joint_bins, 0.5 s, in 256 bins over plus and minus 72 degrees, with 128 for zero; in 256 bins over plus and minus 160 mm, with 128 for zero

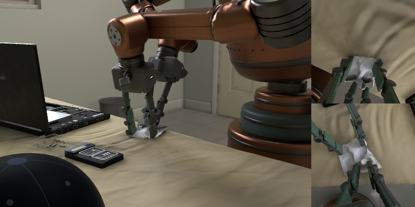R joints 75 31 -102 117 26 -63 79, 491 81 553, 31 29 -90, 68 -73 0, 22. L joints 48 47 -53 108 70 -83 -69, 533 149 545, -17 -21 -96, 78 -63 0, 52. Torso joints 219. Camera 713 1048 815, -23 -95 -22, -97 24 0

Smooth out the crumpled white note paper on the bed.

140 117 132 112 173 124 109 60 128 128 128 128 128 128 128 95 128
